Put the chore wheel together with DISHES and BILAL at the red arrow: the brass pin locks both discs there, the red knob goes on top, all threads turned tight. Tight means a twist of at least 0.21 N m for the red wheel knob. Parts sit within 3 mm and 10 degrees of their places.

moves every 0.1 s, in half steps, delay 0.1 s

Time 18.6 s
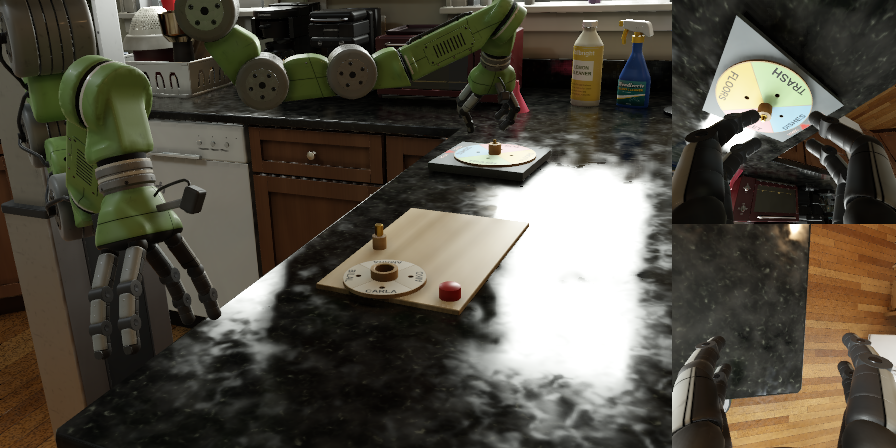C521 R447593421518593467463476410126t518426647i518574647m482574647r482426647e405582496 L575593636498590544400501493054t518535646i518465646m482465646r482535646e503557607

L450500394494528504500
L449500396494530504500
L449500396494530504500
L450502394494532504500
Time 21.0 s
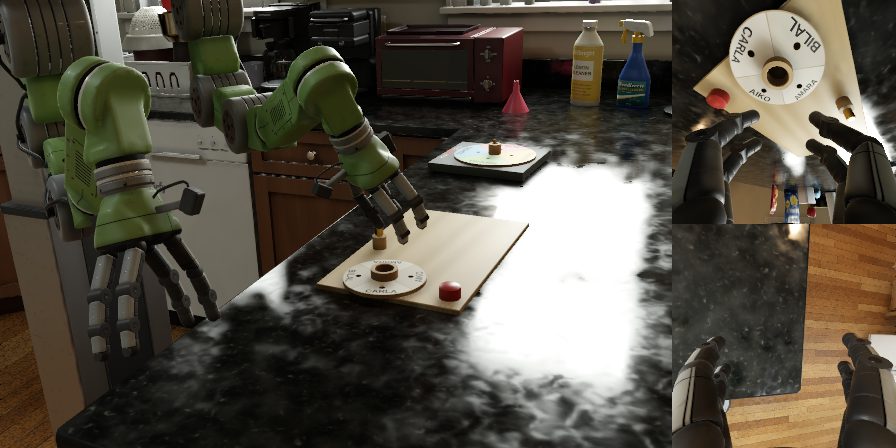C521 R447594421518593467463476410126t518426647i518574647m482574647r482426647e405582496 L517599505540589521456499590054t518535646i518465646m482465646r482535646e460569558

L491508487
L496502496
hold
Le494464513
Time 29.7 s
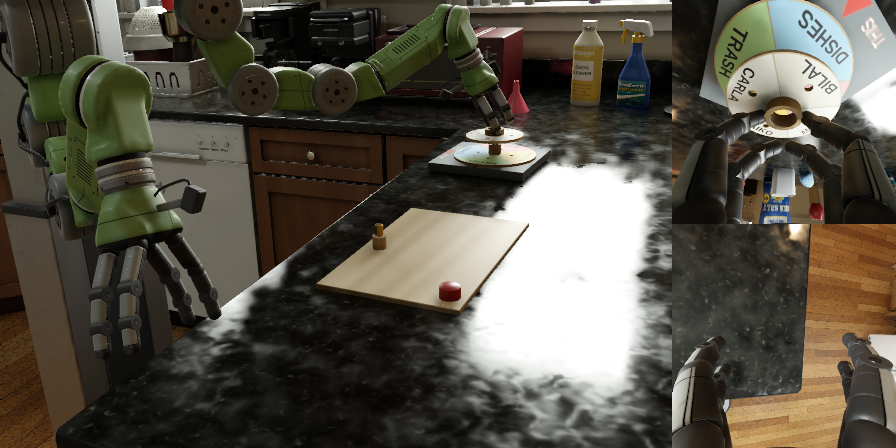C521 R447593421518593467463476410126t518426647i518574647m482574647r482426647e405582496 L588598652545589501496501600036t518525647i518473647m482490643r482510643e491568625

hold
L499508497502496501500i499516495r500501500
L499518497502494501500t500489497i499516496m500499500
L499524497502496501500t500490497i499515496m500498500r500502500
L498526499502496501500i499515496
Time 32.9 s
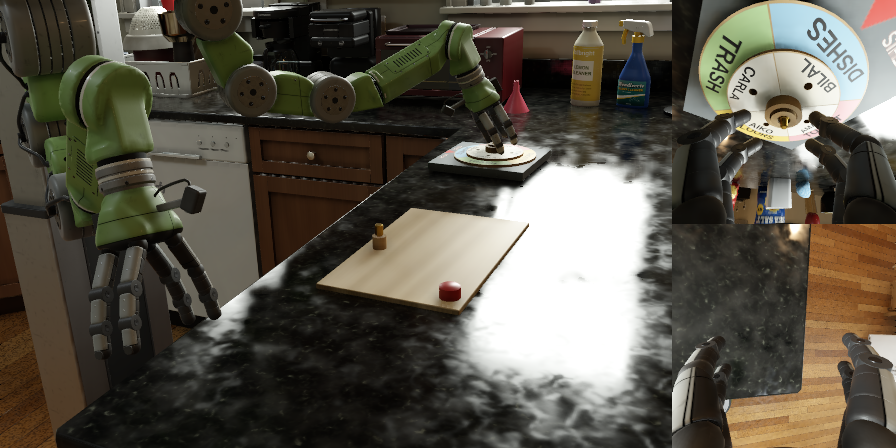C521 R447593421518593467463476410126t518426647i518574647m482574647r482426647e405582496 L588606652544590504492499600064t518535647i518455646m482466647r482534647e490572624

L484424478500502500500i500508500
L468432448501510503500i500509500
L451454419502516505500
L441476403503524508500
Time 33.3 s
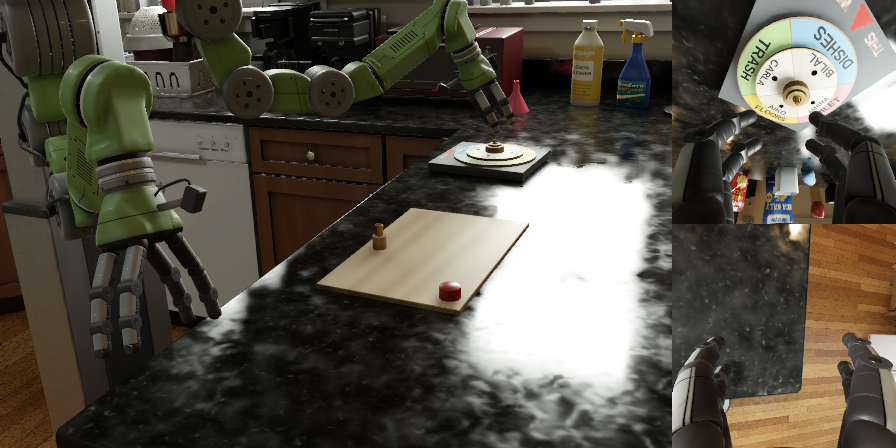C521 R447593422518593467463475410126t518426647i518574647m482574647r482426647e405581496 L583593645544590503496499600056t518535647i518463646m482466647r482534647e490569622

L439490398502532510500
L441498399501540512500
L442502401501544512500
L439502402499546511500
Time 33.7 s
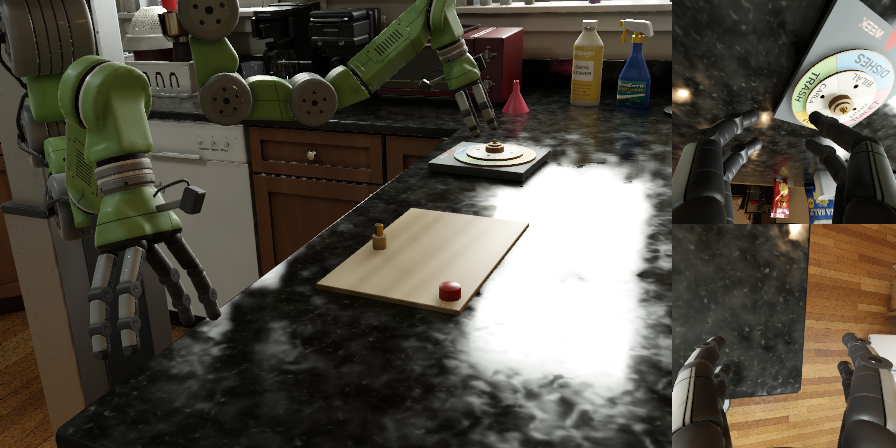C521 R447593421518593467463476410126t518426647i518574647m482574647r482426647e405581496 L571591623538592495521497598054t518535647i518464647m482466647r482535647e482571614

L438502401500546509500
L439500400498546508500
L438500401496546507500
L438500401496546504500
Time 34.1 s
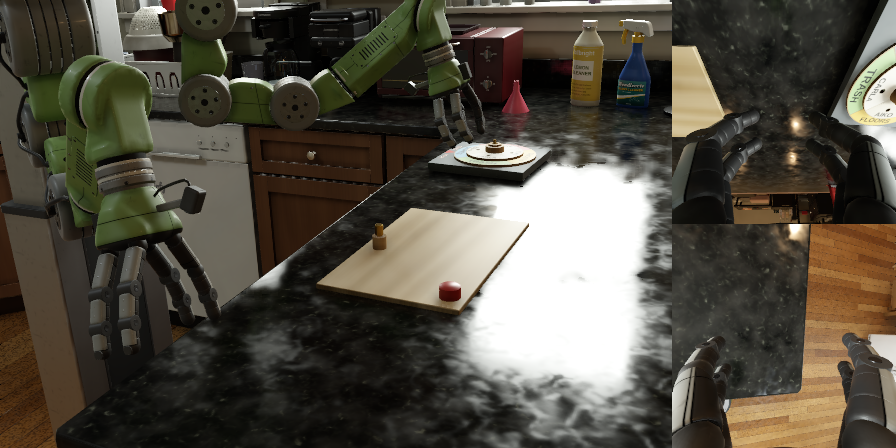C521 R447593421518593467463476410126t518426647i518574647m482574647r482426647e405582496 L558591602530594484551499586054t518535647i518464647m482466647r482535647e474571608

L437502403496546504500
L437500403494546504500
L437500403493546501500
L436500405492546498500e471510481
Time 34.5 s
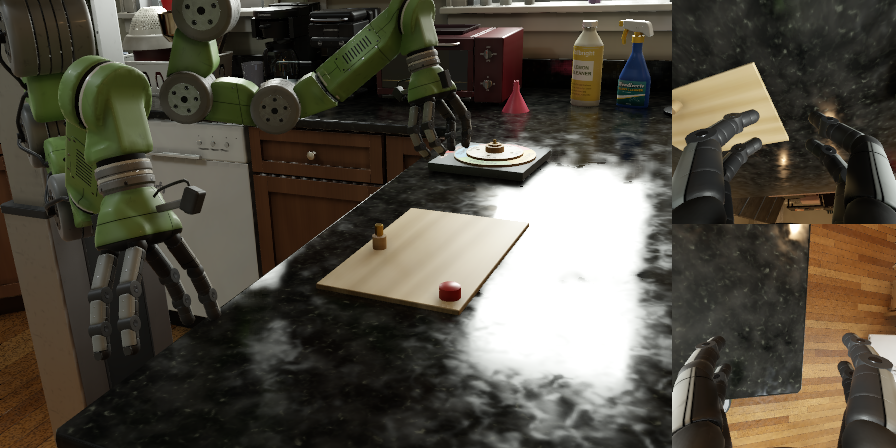C521 R447593421518593467463476410126t518426647i518574647m482574647r482426647e405581495 L545591581521594473576501565054t518535647i518464647m482466647r482535647e466571603

L432500403492548498500e475512483
Re501500498 L434500404490546497500e479514485
L436502405488544496500
L434506404488540496500
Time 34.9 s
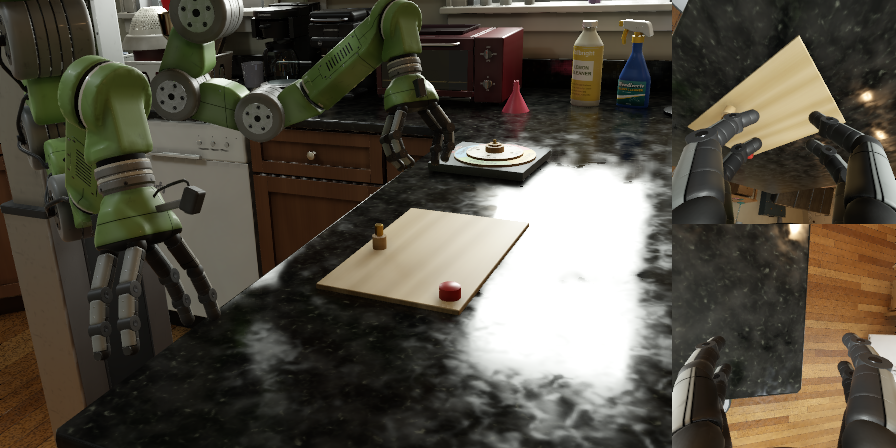C521 R447593421518593467463476410126t518426647i518574647m482574647r482426647e405582495 L531591560513592462593502536054t518535647i518464647m482466647r482535647e460574599

L435508407491536496500
L435514407493528496500
L440516414492518498500
L452516431494510499500
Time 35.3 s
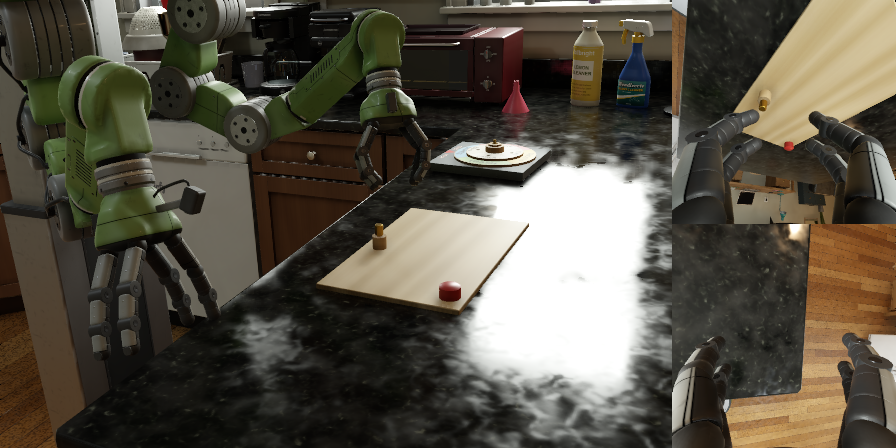C521 R447593421518593467463476410126t518426647i518574647m482574647r482426647e405582495 L518593540506589455599500514054t518535647i518464647m482466647r482535647e456579596

L463516448
L478512469
L488506485
L494502495
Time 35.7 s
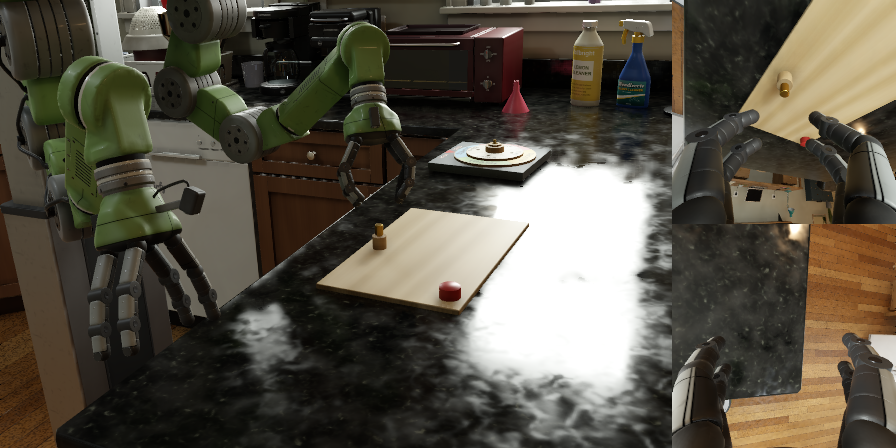C521 R447593421518593467463476410126t518426647i518574647m482574647r482426647e405582495 L511596530505588453599500511054t518535647i518464647m482466647r482535647e454583594

hold
hold
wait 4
L500500504
hold
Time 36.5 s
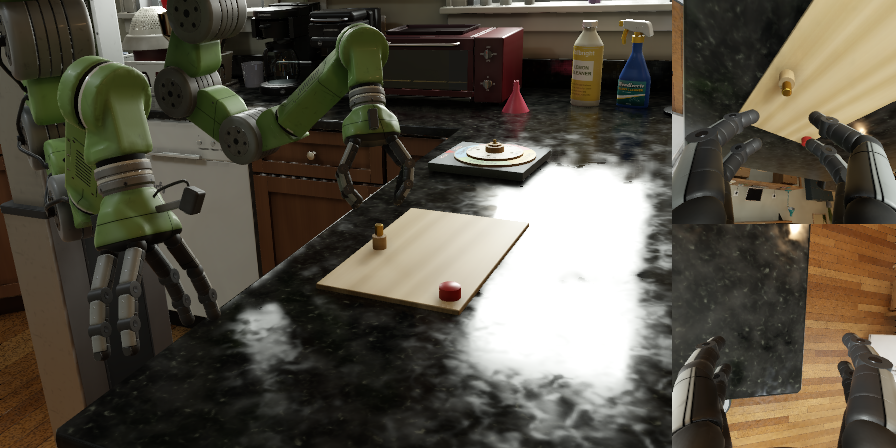C521 R447593421518593467463476410126t518426647i518574647m482574647r482426647e405582495 L511596529505588453599500511054t518535647i518464647m482466647r482535647e454583594

hold
hold
L501516503t500494500i500506500m500506500r500494500
L504532504t500489500i500511500m500511500r500489500
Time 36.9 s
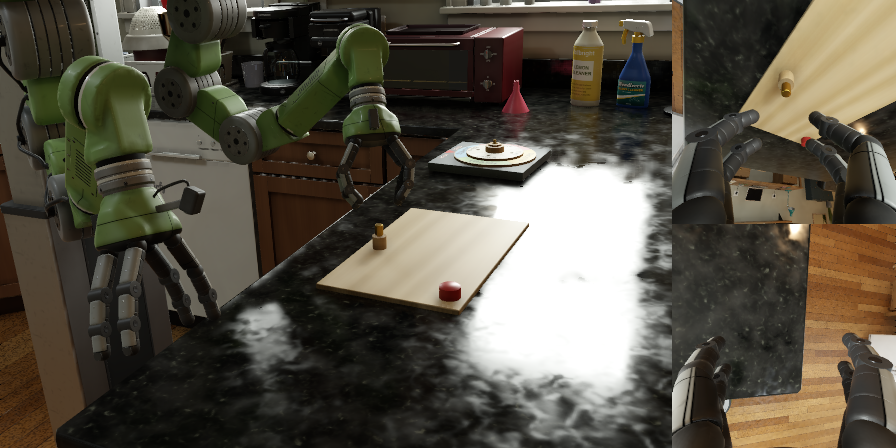C521 R447593421518593467463476410126t518426647i518574647m482574647r482426647e405582495 L511597530505588453599500511054t518535647i518465647m482466647r482534647e453583594

L503544504t500488500i500512500m500512500r500488500
L501548503t500498500i500502500m500502500r500498500
L498538504t500495498i500507498m500507498r500493498
L498520504t500497500i500502500m500503500r500497500
